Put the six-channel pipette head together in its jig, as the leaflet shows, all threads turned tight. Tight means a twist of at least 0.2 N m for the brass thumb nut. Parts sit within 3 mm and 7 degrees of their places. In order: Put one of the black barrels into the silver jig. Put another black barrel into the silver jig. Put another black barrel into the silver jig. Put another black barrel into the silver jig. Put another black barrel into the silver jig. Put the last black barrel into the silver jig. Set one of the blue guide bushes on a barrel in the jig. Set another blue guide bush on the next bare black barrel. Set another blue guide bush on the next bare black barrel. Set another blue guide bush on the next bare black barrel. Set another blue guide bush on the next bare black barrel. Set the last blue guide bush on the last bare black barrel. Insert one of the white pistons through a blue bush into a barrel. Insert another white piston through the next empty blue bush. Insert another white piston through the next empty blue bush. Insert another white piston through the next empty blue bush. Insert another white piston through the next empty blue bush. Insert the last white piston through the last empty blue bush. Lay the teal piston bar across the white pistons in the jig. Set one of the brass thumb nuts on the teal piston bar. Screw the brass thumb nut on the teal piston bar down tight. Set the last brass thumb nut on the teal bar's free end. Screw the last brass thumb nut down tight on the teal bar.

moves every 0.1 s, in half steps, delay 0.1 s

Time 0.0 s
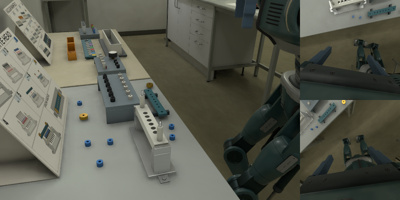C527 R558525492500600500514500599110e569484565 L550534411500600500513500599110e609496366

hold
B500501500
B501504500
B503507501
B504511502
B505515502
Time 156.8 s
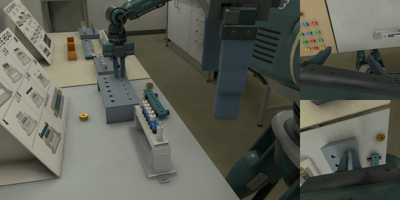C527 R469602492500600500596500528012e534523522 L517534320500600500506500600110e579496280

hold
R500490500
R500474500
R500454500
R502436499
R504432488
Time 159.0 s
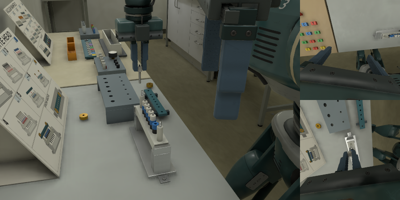C527 R492569421500600500596500528012e519499490 L517534320500600500506500600110e579496280

R531492400
R531506407
R527522416e488500422
R521536439
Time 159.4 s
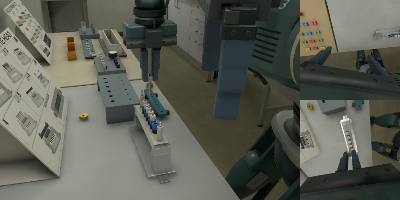C527 R500568400500600500596500528012e514497472 L517534320500600500506500600110e579496280

R510548467
R502544489
R502526499
R501510502
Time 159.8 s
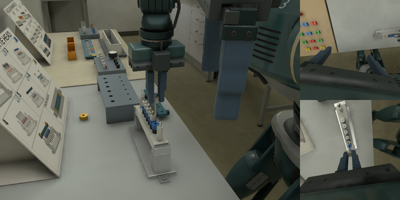C527 R502577391500600500596500528012e512500462 L517534320500600500506500600110e579496280

R498502501
hold
hold
hold
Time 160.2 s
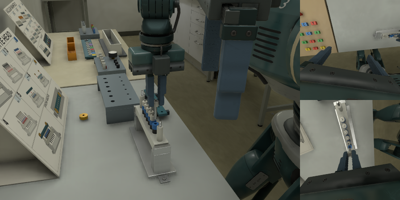C527 R502578391500600500596500528012e512501462 L517534320500600500506500600110e579496280

hold
R500506500
R498512501
R500514500
R500512500
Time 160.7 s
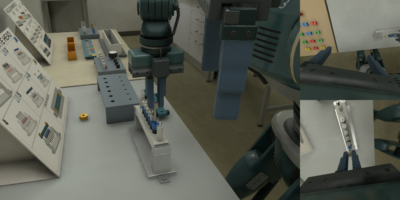C527 R502580391500600500596500528012e511502462 L517534320500600500506500600110e579496280

R500510500
R500510500
R500516500
R500522500
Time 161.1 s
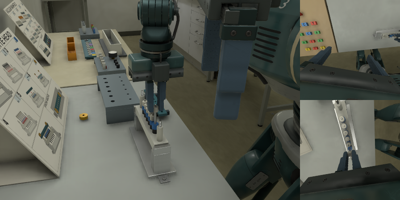C527 R502582391500600500596500528012e511503462 L517534320500600500506500600110e579496280

R500526500
R500526500
R500524500
R500518500
